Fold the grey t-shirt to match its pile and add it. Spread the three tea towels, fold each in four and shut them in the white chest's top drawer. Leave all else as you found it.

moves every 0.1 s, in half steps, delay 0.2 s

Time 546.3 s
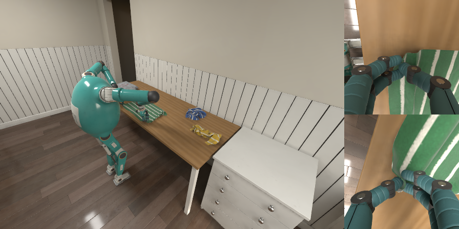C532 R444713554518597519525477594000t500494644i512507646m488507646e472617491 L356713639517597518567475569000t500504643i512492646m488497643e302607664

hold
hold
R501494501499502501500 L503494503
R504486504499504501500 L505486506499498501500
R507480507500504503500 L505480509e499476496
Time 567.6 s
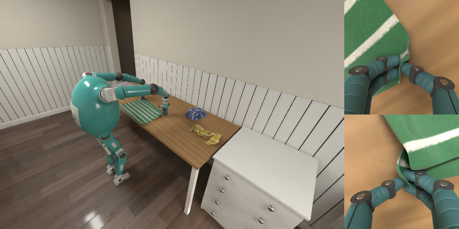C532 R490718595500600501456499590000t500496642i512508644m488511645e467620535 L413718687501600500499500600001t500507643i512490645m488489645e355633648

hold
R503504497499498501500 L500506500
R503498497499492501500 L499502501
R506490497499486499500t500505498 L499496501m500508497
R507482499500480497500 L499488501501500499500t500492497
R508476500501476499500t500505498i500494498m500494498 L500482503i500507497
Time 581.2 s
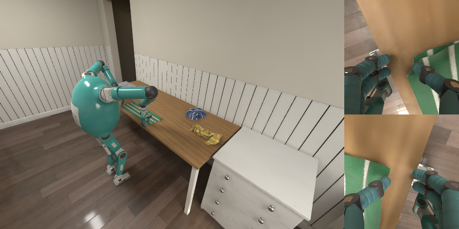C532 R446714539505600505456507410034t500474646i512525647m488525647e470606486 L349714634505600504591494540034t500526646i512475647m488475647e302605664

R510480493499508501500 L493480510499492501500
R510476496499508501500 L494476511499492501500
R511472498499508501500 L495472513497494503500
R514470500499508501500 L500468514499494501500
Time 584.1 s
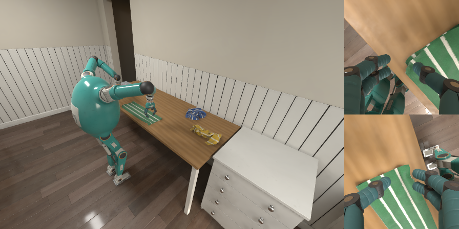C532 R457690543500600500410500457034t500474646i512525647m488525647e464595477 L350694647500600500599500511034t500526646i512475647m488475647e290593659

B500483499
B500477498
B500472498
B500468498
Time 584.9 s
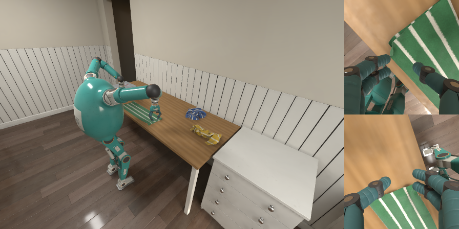C532 R473691527500600500410500457034t500474646i512525647m488525647e479595461 L366694632500600500600500510034t500526646i512475647m488475647e306593645

B500476498
B500482499
B500488499
hold
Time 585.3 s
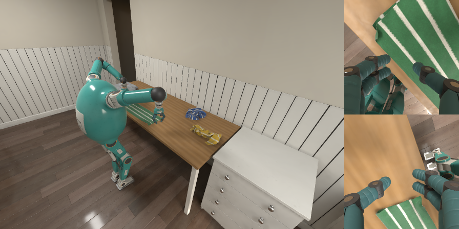C532 R481691518500600500409500458034t500474646i512525647m488525647e486595453 L375694625500600500600500509034t500526646i512475647m488475647e315593637

hold
hold
hold
hold
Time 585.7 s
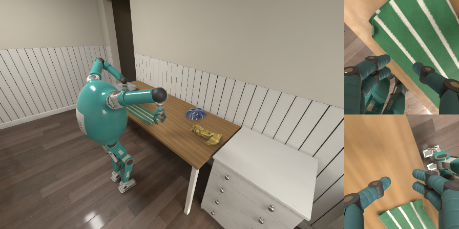C532 R481691518500600500409500458034t500474646i512525647m488525647e487595452 L376694624500600500600500509034t500526646i512475647m488475647e316593637

hold
hold
hold
R501494501501508499500t500499500 L501496510500506500500
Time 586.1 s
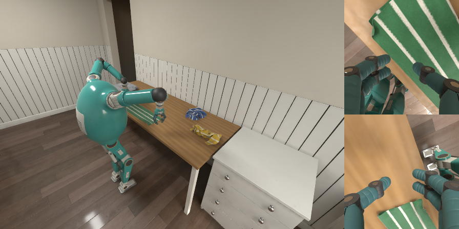C532 R481691518500600500409500458034t500474646i512525647m488525647e487595452 L376694624500600500600500509034t500526646i512475647m488475647e315593637

R503492503501516499500t500498500i500502500m500502500 L503494517501510499500t500501500i500499500m500498500
R504494501500524500500 L504496524501514499500
R506496503500530500500t500498500i500503500m500502500 L502500531500520500500t500502500i500498500m500498500
R507496504500534500500 L502500534500522500500
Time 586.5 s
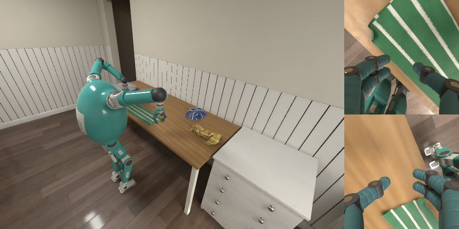C532 R482689518500600501405501468037t500473646i512526647m488526647e487595452 L376694627500600501600500502036t500527646i512474647m488474647e315593636

R507494504500538500500t500498500i500502500m500502500 L501500535500522500500t500503500i500497500m500498500
R507492504500538500500 L500502534500524500500
R507492504500538500500t500497500i500502500m500503500 L498502533500524500500t500502500i500497500m500497500
R508490506500538500500 L495502530503524500500
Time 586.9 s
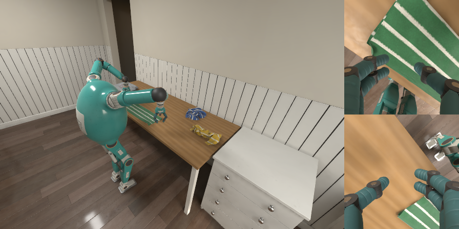C532 R483688519501600500400501495041t500471646i512529647m488528647e487595452 L377694635500600500599500485041t500530646i512472647m488472647e314594636

R510490504500538500500t500497500i500503500m500503500 L494502528503524500500t500502500i500498500m500498500
R510490504500538500500e499492504 L493504527500524500500
R510488504500536500500t500498500i500503500m500502500e497488503 L491504525500524500500t500503500i500498500m500498500
R510488504500536500500 L490504524500524500500
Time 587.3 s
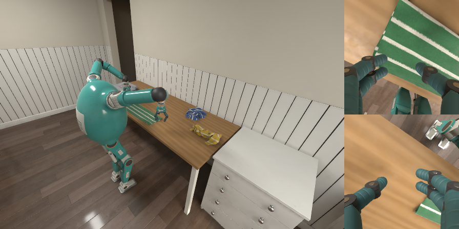C532 R485686520501600500403501524046t500468646i512531647m488531647e486594452 L375694641500600500594500467045t500531646i512469647m488470647e312595636

R510488504500538500500t500497500i500503500m500504500 L487506521500524500500
R510488504500538500500t500497500m500503500 L484516518499528499500
R510486504501536501500t500497500i500503500m500504500 L483526517497530494500
R511484503501532501500t500497500i500503500 L484536515497530494500
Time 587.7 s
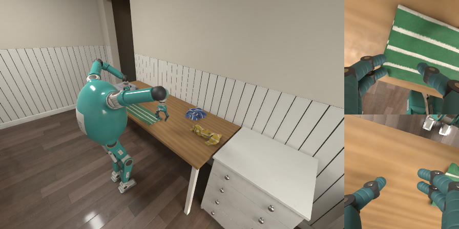C532 R487684521501600500412501547051t500466646i512533647m488533647e486593453 L373696645501600500588499452048t500533646i512468647m488468647e311596636

R511486503500528500500t500496500i500504500m500503500 L486544514497528494500
R508488503500522500500t500497500 L490540513497522494500e506514506
R506492503500514500500 L493530510499516496500
R503494500500508500500 L496514504
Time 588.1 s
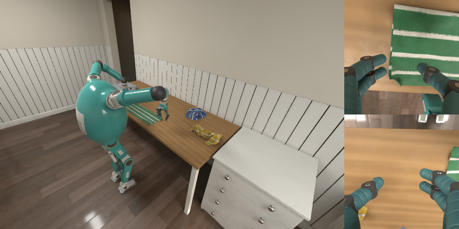C532 R490680522500600501426500567059t500461646i512537647m488537647e486593452 L370705648505600496574494433048t500533646i512468647m488468647e309600637

L499504499500502500500
hold
R500502500
hold
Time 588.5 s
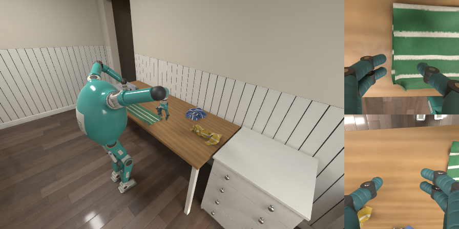C532 R490679522500600501428500570060t500461646i512538647m488537647e486593452 L369707649505600496572493431048t500533646i512468647m488468647e310601638

hold
R500502500 L500500500
L500502500
R501502501
hold
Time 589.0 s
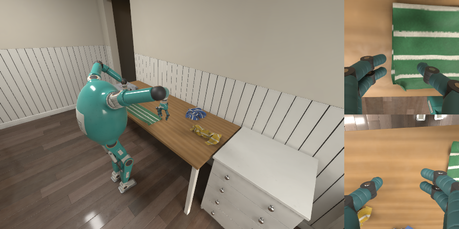C532 R490680522500600501428500570060t500461646i512538647m488537647e486593452 L369707649505600496572493431048t500533646i512468647m488468647e310601638

hold
hold
L503506500
L503514500
L504522499
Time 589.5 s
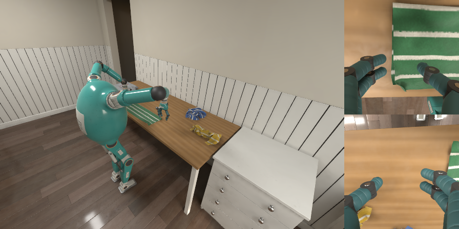C532 R490680522500600501428500570060t500461646i512538647m488537647e486593452 L369707649505600496572493431048t500533646i512468647m488468647e310601638

L504528499
L503530500
L501528501499500501500
L501522501
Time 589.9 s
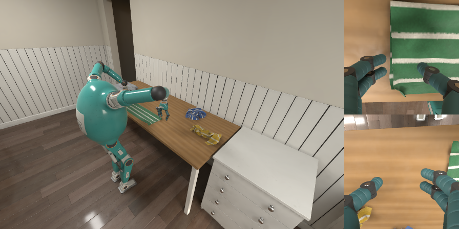C532 R490680522500600501428500570060t500461646i512538647m488537647e486593452 L370712648505600496572493431048t500533646i512468647m488468647e313604639

L501516499
hold
L500502500
hold
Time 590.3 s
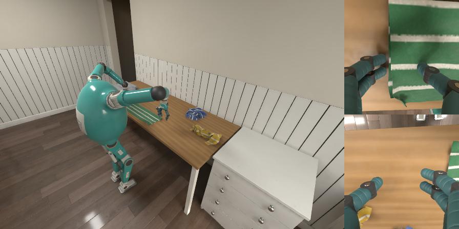C532 R490680522500600501428500570060t500461646i512538647m488537647e486593452 L370716649505600495572493431048t500533646i512468647m488468647e315606640

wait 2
L500502500
L500504500
L500506500
hold
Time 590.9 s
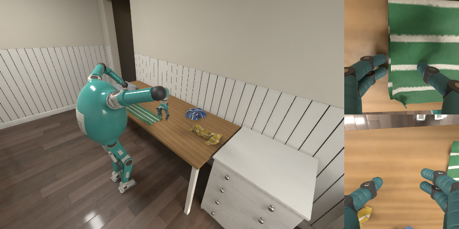C532 R490680522500600501428500570060t500461646i512538647m488537647e486593452 L370717649505600495572493431048t500533646i512468647m488468647e315606640

Lm500499500
Li500499500
hold
Li500499500
hold
Lm500498500
Li500499500
hold
Lt500499499
L500506500t500495499i500503500m500502500
L501504499497502497500t500491498i500506499m500506499
Lt500488498i500509499m500509499
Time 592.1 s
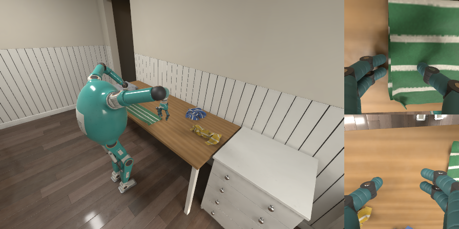C532 R490680522500600501428500570060t500461646i512538647m488537647e486593452 L370717649504600495572494431047t500532645i512468646m488468646e315606640

L503504497t500492498
R500500500 L501504496499500499500t500491498i500508499m500508499
Lt500495500m500506500
L501502499497500497500t500494499i500507499m500506499
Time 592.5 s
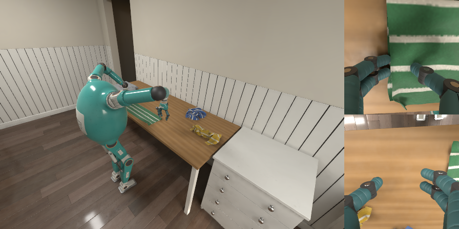C532 R490680522500600501428500570060t500461646i512538647m488537647e486593452 L371717648505600494571492430029t500522643i512476645m488476645e315607640

L501504499t500498500i500504500m500504500
L501504499t500494499i500506500m500506500
L503504497499500499500i500505500m500505500
Lt500494499i500505500m500505500
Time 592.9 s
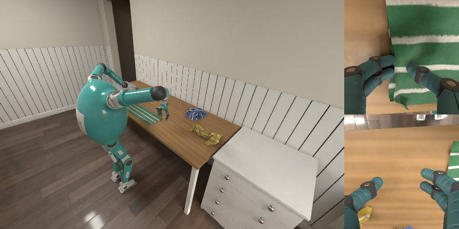C532 R490680522500600501428500570060t500461646i512538647m488537647e486593452 L371718648507600493571490430017t500516642i512482644m488482644e315607640

L503504497499498499500t500495499i500505499m500505499
Lt500497500i500503500m500504500
L503504497497500497500t500497500i500504500m500504500
Lm500504500
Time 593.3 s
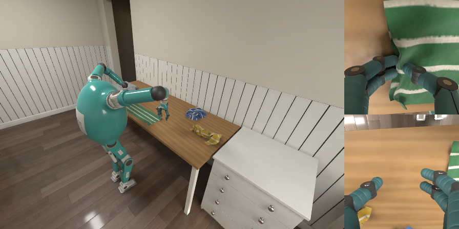C532 R490680522500600501428500570060t500461646i512538647m488537647e486593452 L372718648508599492572489431005t500509642i512487644m488487644e315607640

Lt500497499i500505499m500505499
L503506497t500496499i500506499m500506499
Lt500496499
L503504497t500496499i500505499m500505499
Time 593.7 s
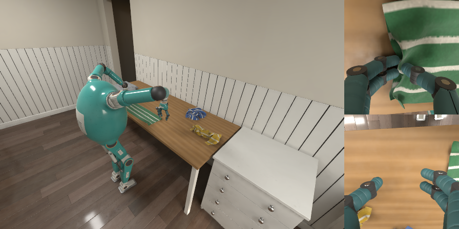C532 R490680522500600501428500570060t500461646i512538647m488537647e486593452 L372718647509599491571488431001t500508641i512490644m488489644e315608640

L501504496t500495499m500505499
Li500505499
Li500506498m500505498
Lt500495498m500506498
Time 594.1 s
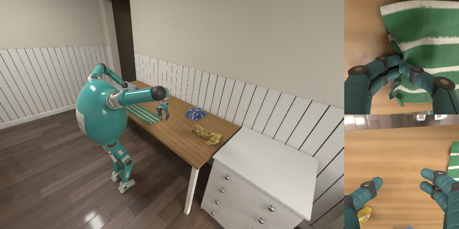C532 R490680522500600501428500570060t500461646i512538647m488537647e486593452 L372718647509599492571488431000t500506642i512490645m488490645e315607640

Li500507498
hold
hold
L501504499
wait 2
L500494500
L501488499
L501478499t500494498m500506498
L500470497
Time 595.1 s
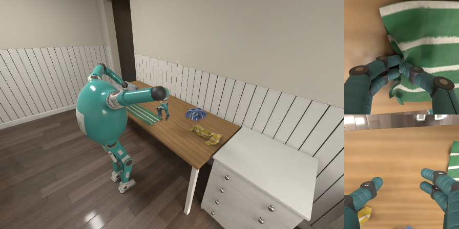C532 R490680522500600501428500570060t500461646i512538647m488537647e486593452 L372717647509599491571488431000t500507642i512491645m488491645e314607640

L503466497i500507497m500507498
L504466496
L506466494t500493497
L506468494i500508497
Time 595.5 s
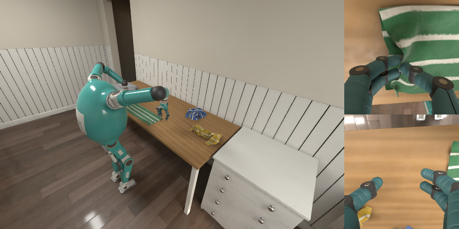C532 R490680522500600501428500570060t500461646i512538647m488537647e486593452 L373710646509599491571488431000t500506643i512490646m488491645e312605639

L507468493m500507497
L509470492
L511470489
L511472489
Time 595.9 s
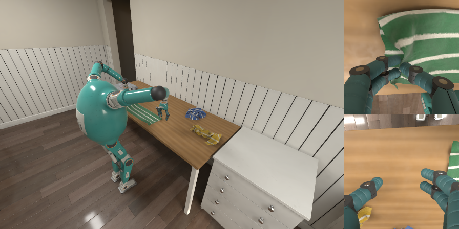C532 R490680522500600501428500570060t500461646i512538647m488537647e486593452 L374702645509599492571488431000t500506643i512491646m488491646e309601637

L510476490
L506484494
L503494497
hold
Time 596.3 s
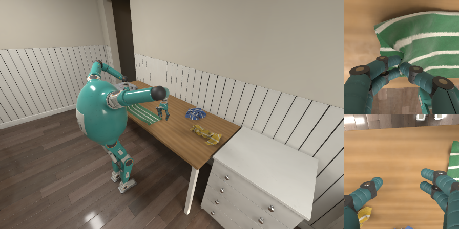C532 R490680522500600501428500570060t500461646i512538647m488537647e486593452 L376698643509599492571488431000t500506643i512491646m488491646e309599637

hold
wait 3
L497506503
L496514507
L493522513501500501500e508502503
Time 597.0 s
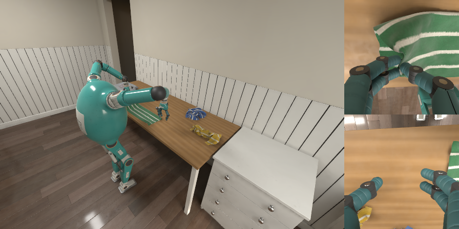C532 R490680522500600501428500570060t500461646i512538647m488537647e486593452 L376698643509599491571488431000t500506643i512491646m488491646e309599637

L491528514
L493530515501500501500
L491532514503500503500
L493530515
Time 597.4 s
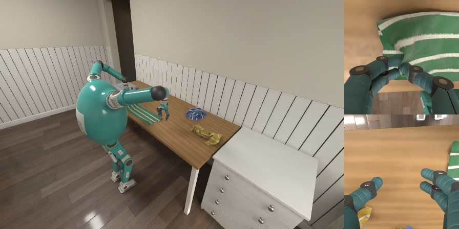C532 R490680522500600501428500570060t500461646i512538647m488537647e486593452 L375703646508599492571489431000t500506643i512491646m488491646e311601638

L493532513503500503500
L496532513504500504500
L497532511506500506500
L498524507506500506500
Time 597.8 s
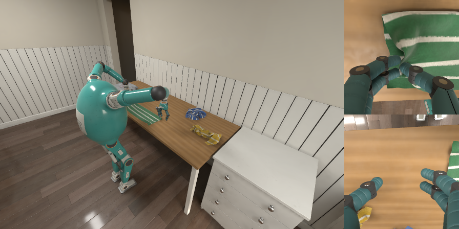C532 R490680522500600501428500570060t500461646i512538647m488537647e486593452 L373709648506600494571492431000t500506643i512491646m488491646e313603639

L499516504
L500508503
hold
L500500500
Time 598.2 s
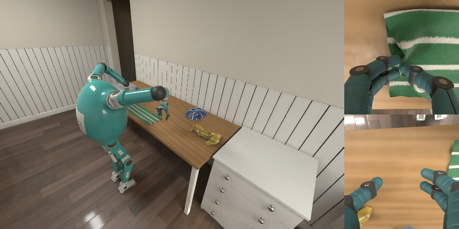C532 R490680522500600501428500570060t500461646i512538647m488537647e486593452 L373714650503600497572496430000t500506643i512491646m488491646e317606640

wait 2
L497500503t500494498i500507498
L494500506t500495499i500506498m500505498
L493500507t500499500i500503499m500503499
L491500508503500500500t500505501i500498499m500498500
L491498508t500515502i500489500m500489501
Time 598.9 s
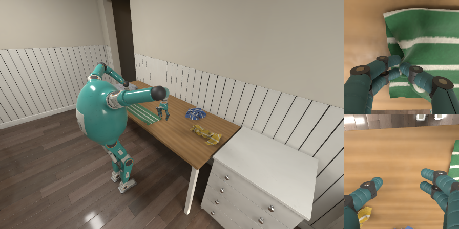C532 R490680522500600501428500570060t500461646i512538647m488537647e486593452 L372714651503600497572496430000t500506643i512491646m488491646e316606640

L491498508t500509502i500494501m500494501
L491498508t500512501i500489501m500488501
L493500507t500504500i500496500m500495500
L496498504t500511500i500489500m500488500
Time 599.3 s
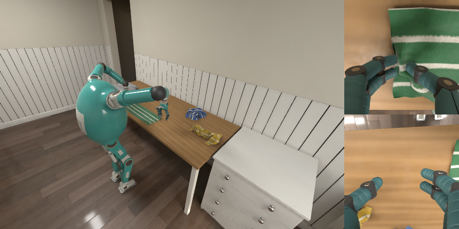C532 R490680522500600501428500570060t500461646i512538647m488537647e486593452 L371714652503600498572497430015t500517645i512484646m488485646e315605640

L497498503t500503500i500496500m500496500
L500496500t500510500i500490500m500490500
L499496499t500504500i500496500m500497500
L500492497t500511500i500489500m500490500
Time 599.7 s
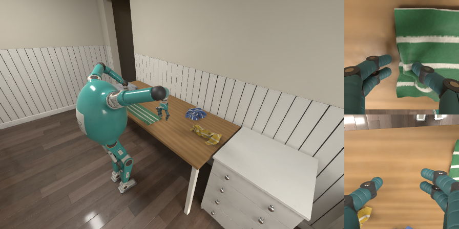C532 R490680522500600501428500570060t500461646i512538647m488537647e486593452 L369713653503600498572497430033t500526645i512475646m488475647e314605640

L500490497501500501500t500503500i500496500m500497500
L500488494t500508500i500492500m500492500
L500490494t500503500i500496500m500496500
L500492494t500506500i500494500m500493500
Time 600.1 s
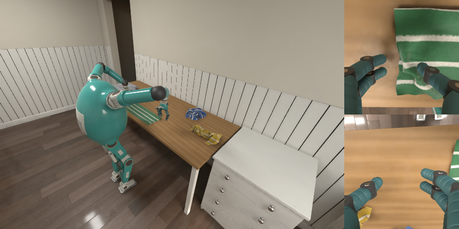C532 R490680522500600501428500570060t500461646i512538647m488537647e486593452 L370712653502600498572497430049t500534645i512467647m488468647e313605639

L501494496
L501494496m500497500e504492499
L503496494
L504498493
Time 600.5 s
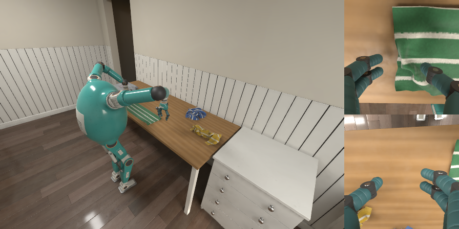C532 R490680522500600501428500570060t500461646i512538647m488537647e486593452 L370710652502600499572497430060t500539646i512462647m488462647e312604639

L504498493
L506498492
L506498492
L506498492
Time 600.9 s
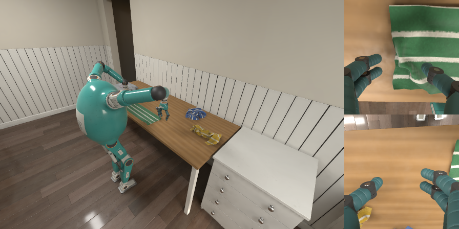C532 R490680522500600501428500570060t500461646i512538647m488537647e486593452 L370709650502600499572498430062t500540645i512461646m488461647e313602639

L506498492
L506500494
L504500496
hold
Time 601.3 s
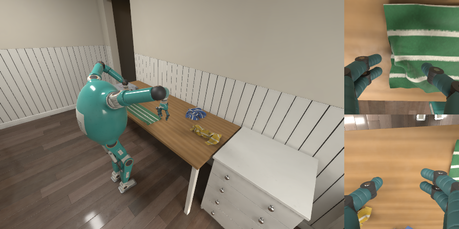C532 R490680522500600501428500570060t500461646i512538647m488537647e486593452 L371709649502600499572498430062t500540645i512461646m488461647e314602639

hold
hold
E508500
E531500
E564500
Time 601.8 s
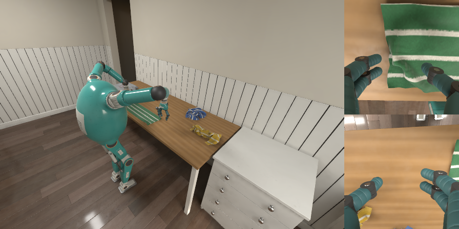C532 R490680522500600501428500570060t500461646i512538647m488537647e486593452 L372709648502600499572498430062t500540645i512461646m488461647e314602639

E595500
E613500
E614500
E596500
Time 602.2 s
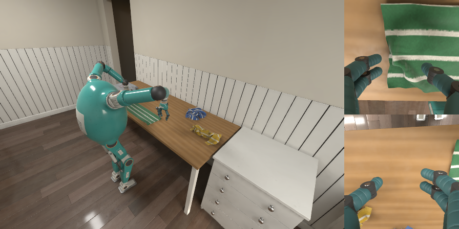C532 R490680522500600501428500570060t500461646i512538647m488537647e486593452 L372709648502600499572498430062t500540645i512461646m488461647e314602639

E564500
hold
hold
hold
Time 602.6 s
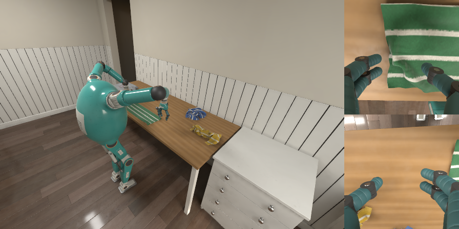C532 R490680522500600501428500570060t500461646i512538647m488537647e486593452 L372709648502600499572497430062t500540645i512461646m488461647e314602639

hold
hold
hold
L498486506500490502500
L495472512500480502500
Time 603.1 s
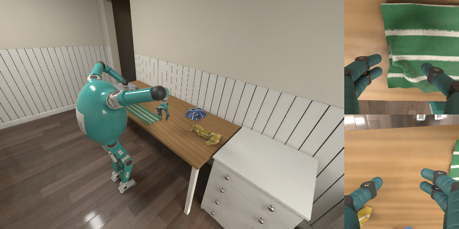C532 R490680522500600501428500570060t500461646i512538647m488537647e486593452 L372709648502600499572498430062t500540645i512461646m488461647e314602639

L493466517502476502500
L493470515502478504500
L497482508
L498494504500496502500
